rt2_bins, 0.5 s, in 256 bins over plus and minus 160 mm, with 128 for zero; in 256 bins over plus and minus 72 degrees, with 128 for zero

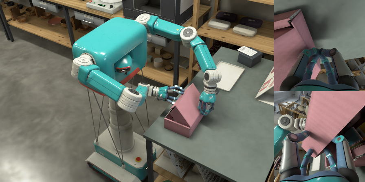R 458 25 140, 93 37 -7, -21 35 -91, 54, tips 0 -42 124, 25 0 122, 0 25 122, -35 0 123. L 598 39 75, 5 -33 -94, 80 57 -16, 2, tips 0 8 122, 7 0 122, 0 -7 122, -7 0 123. Base. Camera 1020 -1045 1206, -48 59 -65, 80 59 -6

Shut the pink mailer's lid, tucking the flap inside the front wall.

0 116 129 120 116 156 102 137 128 128 128 134 128 128 128 135 128 129 128 127 126 127 133 129 114 127 255 128 128 128 128 128 128 128 128 128 128 128 128 128 128 128
